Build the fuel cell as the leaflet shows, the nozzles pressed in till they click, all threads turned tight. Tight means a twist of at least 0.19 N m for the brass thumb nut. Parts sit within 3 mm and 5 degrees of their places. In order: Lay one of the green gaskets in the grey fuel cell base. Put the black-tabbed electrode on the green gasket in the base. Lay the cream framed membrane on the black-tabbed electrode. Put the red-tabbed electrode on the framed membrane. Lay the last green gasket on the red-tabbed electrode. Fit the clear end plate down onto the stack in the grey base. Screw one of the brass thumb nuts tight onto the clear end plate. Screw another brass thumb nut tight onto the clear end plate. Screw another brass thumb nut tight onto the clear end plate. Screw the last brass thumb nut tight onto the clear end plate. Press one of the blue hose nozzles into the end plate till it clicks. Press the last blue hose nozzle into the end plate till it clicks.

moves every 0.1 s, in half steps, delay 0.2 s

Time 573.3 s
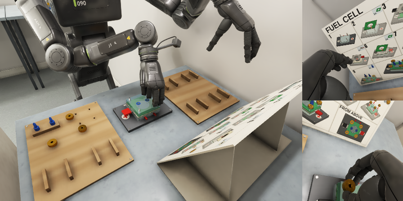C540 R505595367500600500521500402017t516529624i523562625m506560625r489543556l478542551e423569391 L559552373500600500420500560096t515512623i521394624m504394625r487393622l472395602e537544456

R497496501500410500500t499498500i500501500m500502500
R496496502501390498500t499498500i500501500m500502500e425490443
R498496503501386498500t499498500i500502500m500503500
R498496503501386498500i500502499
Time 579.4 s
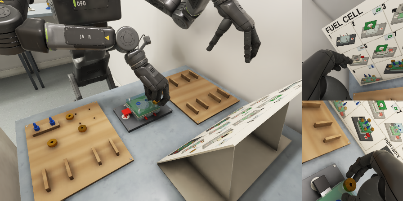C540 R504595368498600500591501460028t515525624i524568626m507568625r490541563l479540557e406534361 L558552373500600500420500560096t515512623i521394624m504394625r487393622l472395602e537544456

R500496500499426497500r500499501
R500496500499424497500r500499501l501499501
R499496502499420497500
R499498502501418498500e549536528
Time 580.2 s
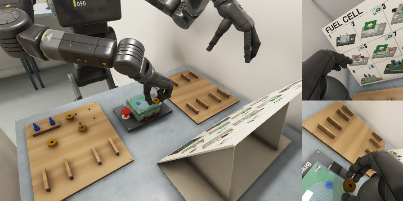C540 R504595367500600500576500565028t515525624i524568626m506568625r490540566l479539559e413539365 L558552373500600500420500560096t515512623i521394624m504394625r487393622l472395602e537544456

R497496501499488502500
R494496498
hold
Rt500503500i499495499m500497500
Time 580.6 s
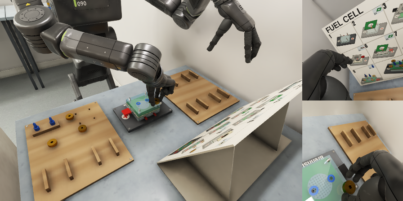C540 R505595368500600501549499587028t515525624i524568626m506568625r490540566l479539559e424538371 L559552373500600500420500560096t515512623i521394624m504394625r487393622l472395602e537544456

R497498501498502499500t500505500i499493499m500496500
R499498502498506499500i500494500m501496500
R497498501500512500500t500504500i500496500m501496500
R497498501500524500500t500499500i500501500m500495500
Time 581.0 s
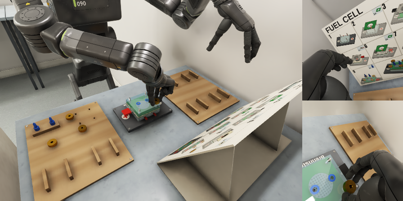C540 R505595367500600500549500587022t515527624i523564625m506566625r490540566l479539559e424537371 L558552373500600500420500560096t515512623i521394624m504394625r487393622l472395602e537544456

R496498499500554500500t500504499i500498499m500499499
R496500499500584500500t501511497i499495499m499496498r500500498l500500498e416506460
R496498499501592498500t502517495i499492498m499495497r500500497
R496496499501586498500t503517495i498491497m499492497r500500497l501500497
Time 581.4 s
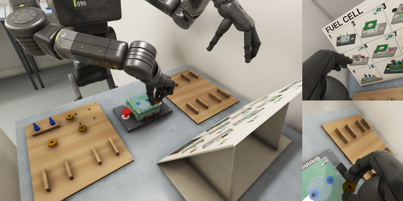C540 R505595367499600499565501576020t515528625i524562625m506563626r490540566l479539559e418539367 L559552373499600500420500560096t515512623i521394624m504394625r487393622l472395602e537544456

R497498501501582498500i498490497r500500497
R498498503500580500500r500500497l501501497e469494489
R496498502500580500500r500500497e484514499
R497498501500582500500r500500497l500500498
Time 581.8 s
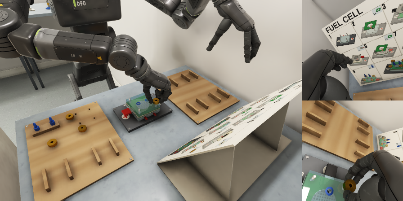C540 R505595367500600500597500526017t515531624i524562625m505563625r490540562l479539556e405537361 L558552373500600500420500560096t515512623i521394624m504394625r487393622l472395602e537544456

R497498501500590500500r500501497l500500498
R497498501500598500500
R497498501500608500500
R497498501500614500500r499501499l500501499
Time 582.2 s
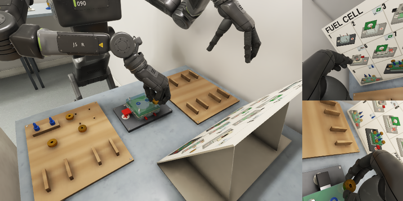C540 R505595368500600500596500471017t515531624i524562626m505563625r491540559l479540553e403540361 L558552373500600500420500560096t515512623i521394624m504394625r487393622l472395602e537544456

R497498501499618502500e584522547
R496498499501618503500
R496498499501618503500t501515495i498489496r500501499l500501499e597506563
R494500501501620503500e597480563
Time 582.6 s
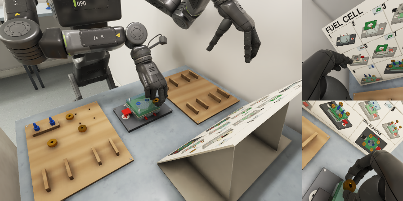C540 R505595368501600500548500412017t516531624i524562626m505563625r490541557l479541552e415545368 L559552373500600500420500560096t515512623i521394624m504394625r487393622l472395602e537544456

R494500501501616503500e598448559
R493500503499612502500e591440561
R493498503500588500500
R493498503500550500500
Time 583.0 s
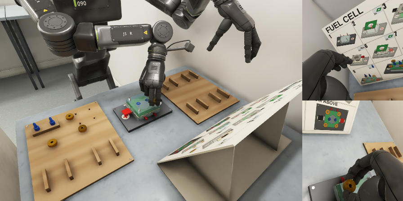C540 R505595367500600500469501405017t516530624i524562625m505562625r490542556l478542551e434542380 L559552373500600500420500560096t515512623i521394624m504394625r487393622l472395602e537544456

hold
hold
hold
R496498502502488501500t500514497i499492498m501496499r500501499e496494495
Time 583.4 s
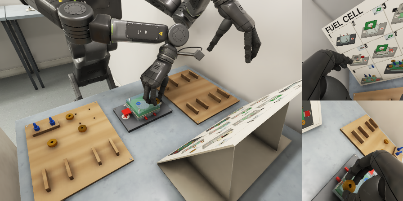C540 R505595367500600499433500425017t516530624i524561625m505562624r490542556l478542551e443538388 L559552373500600500420500560096t515512623i521394624m504394625r487393622l472395602e537544456

R496498502502472501500t500505499i499497499m500499499r500501500
R496498502501438498500t500499500i499500500m500501500r500499500
R496498502501404498500t499499500i500501500r500499500e431492427
R496498502501384498500t499498500i500501500m500502500
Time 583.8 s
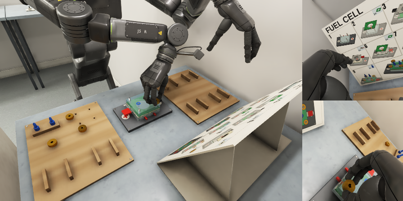C540 R505595367500600499439499421018t517530624i524562625m506562625r490543556l478542551e442537386 L559551373500600500420500560096t515512623i521394624m504394625r487393622l472395602e537544456

R497498501500382500500t499498500i500502500m500502500e417476427
R499500502500380500500t499497499i500502499m500503499
R498498503500382500500t500499500m500502500e412474441
R496498502501384498500t499500500i500502500m500502500r500499502l500499502
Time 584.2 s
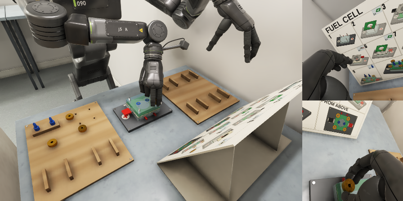C540 R505595367500600500506500400023t516527625i524565626m506564625r490542556l478542551e427534372 L558551373500600500420500560096t515512623i521394624m504394625r487393622l472395602e537544456

R497496501501386498500l500499503e423476460
R497496501501394498500e444470472
R497496501501406498500r500500502e466464482
R500496500501418498500
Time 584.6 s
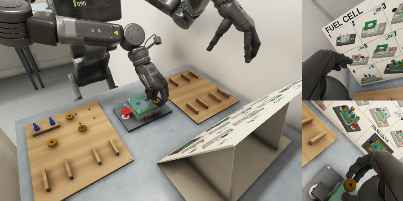C540 R504595368499600500577501436026t516526624i524567625m506567625r490541558l478541553e411530362 L559552373500600500420500560096t515512623i521394624m504394625r487393622l472395602e537544456

R500496500501424498500
R498496499501430498500m500499500
R498496499499432497500
R500496500499432497500
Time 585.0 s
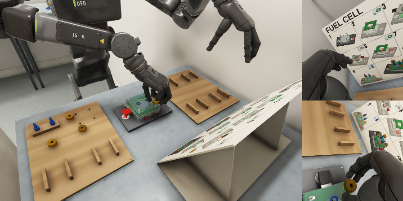C540 R504595368499600500600501490026t515526624i524568625m506567625r490541559l478541554e406524359 L558552373500600500420500560096t515512623i521394624m504394625r487393622l472395602e537544456

R499498502500428500500m500501501r500500502l501499502e524558518
R499498502500424500500l501498503e537564527
R498498503500416500500t500499500m501501500e556556538
R497498501498406499500r500500502l500499502
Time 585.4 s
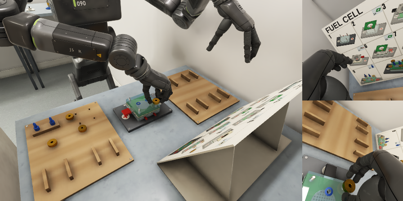C540 R505595367500600500593501537026t515526624i524568625m506567625r490541560l478540554e408531361 L558552373500600500420500560096t515512623i521394624m504394625r487393622l472395602e537544456

R498500503499414497500l500500502
R498498503501448498500r500500502
Rr500500502l500500502
Rr500500502
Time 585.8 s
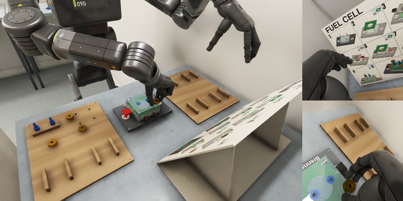C540 R505595367500600500556500583027t515525624i524568625m506568625r490541563l479539558e421538369 L558552373500600500420500560096t515512623i521394624m504394625r487393622l472395602e537544456

Rr500500502
hold
hold
Rt500504500i500495500m500496500
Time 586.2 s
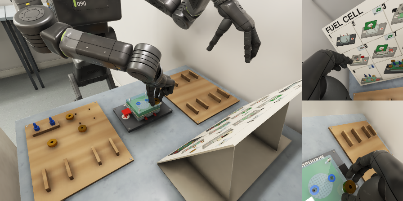C540 R505595368500600501549499587027t515525624i524568625m507568625r490541565l478539560e424537370 L558551373500600500420500560096t515512623i521394624m504394625r487393622l472395602e537544456

R497498501498504499500t500505500
R496498502498510499500i500495500m500496500
R496498502500522500500t500499500i500494500m500496500
R497498501500552500500i500494500m499500500
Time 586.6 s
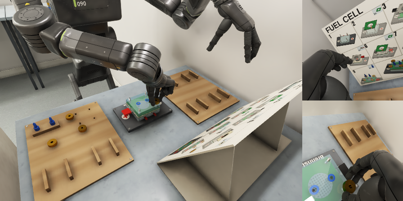C540 R505595367500600500551500586021t515528625i524563626m507564625r490541566l478539560e424537370 L559552373500600500420500560096t515512623i521394624m504394625r487393622l472395602e537544456

R496498499500580500500t501507498i499498499m500498499e420502461
R496498499500592500500t502516496i499497498m500496498r500500497l501501498
R497496498500586500500t502520494i498494497m500493497l501501497
R498496499501580498500t501515496m499492497r500500497
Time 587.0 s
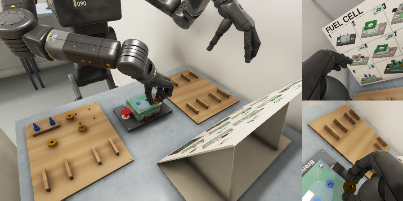C540 R505595368500600500580501560019t515528624i524561626m506564625r490541566l478539560e414539365 L559551373500600500420500560096t515512623i521394624m504394625r487393622l472395602e537544456

R500496500501576498500t501509498i499494498m499493498r500500497l501500497e470488487
R498496499501578498500t501511497i499493498m500492497e481510497
R498498499500578500500t500510497i499494498m500493497r500500497l500500498
R496498499500586500500r499500497l500500498
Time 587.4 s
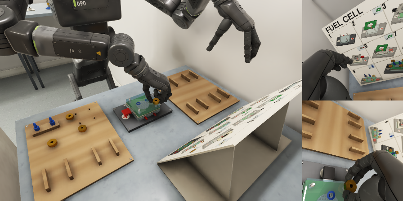C540 R505595368500600500600500509017t516530624i524561625m506564625r491541561l479539556e404535360 L559552373500600500420500560096t515512623i521394624m504394625r487393622l472395602e537544456

R496498499500596500500l500500498
R497498498500604500500r500501497l500501498
R497498498500612500500t501511497i498492498m500491497r500501498l500501498
R497498498499618502500t501513496i498492497
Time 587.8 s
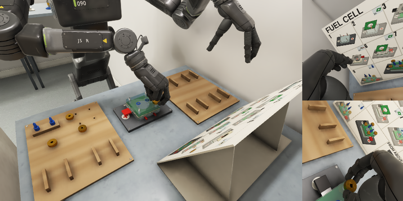C540 R505595368500600501587500451017t516531624i525562625m506565625r490540558l479540553e405539362 L559552373500600500420500560096t515512623i521394624m504394625r487393622l472395602e537544456

R497498498499618502500t500509498i498494498m500493498r500501499l500501499e590518553
R494498498499618502500t499509498
R493498500502618501500r500501499l500501499e595486559
R492500502502616501500t499512497r499501499e596458558
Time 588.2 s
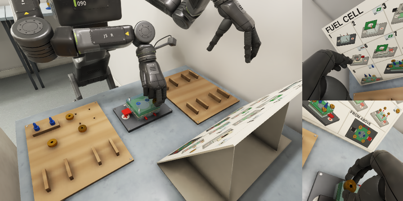C540 R505595368501600500526500403017t516530624i524561625m506564625r490542556l478541551e419545370 L559552373500600500420500560096t515512623i521394624m504394625r487393622l472395602e537544456

R493500503501612503500t499513496i499493498m500493497e593444563
R493498503501600503500t499515496e582452568
R492498504501564503500t499516495i498492498m500492497
hold
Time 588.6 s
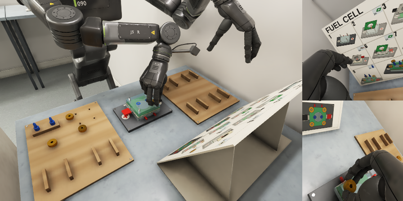C540 R505595367501600500450500414017t516530624i524561625m506563625r490543556l478542551e437539382 L559552373500600500420500560096t515512623i521394624m504394625r487393622l472395602e537544456

Rt499515495
hold
Rm499493497
R492498504501494498500t499507498i499496499m500497499
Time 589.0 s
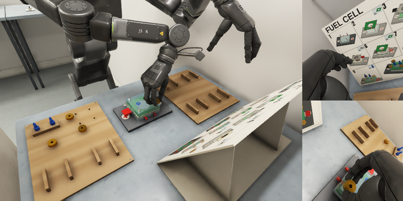C540 R505595367500600500434500425017t517530624i524561626m507563625r490543556l478542551e444536388 L559552373500600500420500560096t515512623i521394624m504394625r487393622l472395602e537544456

R492498504501484498500t499500500i500501500m500501500
R493498503502454501500t500499500
R496498502502416501500t499499500i500501500m500502500e446490440
R496498502500390500500t499499500i500501500m500502500
